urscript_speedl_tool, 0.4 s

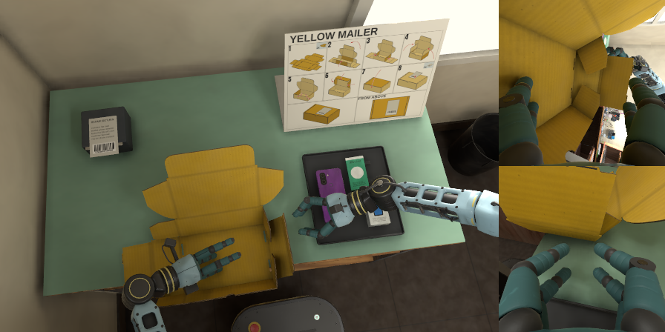R 155 1043 199, -84 50 -22, -31 -10 95, 29, tips 18 -23 131, 19 23 131, -19 23 131, -19 -23 131. L -49 1028 110, 83 39 40, 36 -92 16, 112, tips 18 66 131, 19 -68 131, -19 -68 130, -19 66 131. Base. Camera 1104, 1 95 32, 100 -1 0

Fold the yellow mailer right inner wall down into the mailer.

speedl(in_tool([0.069, -0.066, -0.027, 0.01, -0.23, -0.66]), a=5) # right
rq_move(187) # right
set_thumb([0.000, 0.000, 0.000]) # right
set_index([0.000, 0.000, 0.000]) # right
set_middle([0.000, 0.000, 0.000]) # right
set_ring([0.000, 0.000, 0.000]) # right
speedl(in_tool([0.000, 0.000, -0.001, 0.00, 0.00, 0.00]), a=5) # left
rq_move(0) # left
set_thumb([0.000, 0.000, 0.000]) # left
set_index([0.000, 0.004, 0.002]) # left
set_middle([0.000, 0.003, 0.002]) # left
set_ring([0.000, 0.000, 0.000]) # left
set_base([0.000, 0.000, 0.000])
